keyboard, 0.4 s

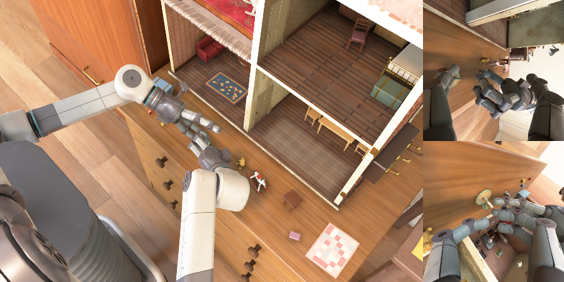R -23 895 516, -21 55 81, -77 -61 21, 12, tips 0 -16 129, 12 14 131, -12 14 131. L -22 852 527, 82 43 -38, 30 -88 -36, 124, tips 0 68 145, 12 -67 147, -12 -79 143. Camera 948, -1 86 51, 100 1 0

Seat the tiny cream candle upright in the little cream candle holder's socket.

R> d12 r32 s47 L> a19 r34 x6 middle 0 9 3
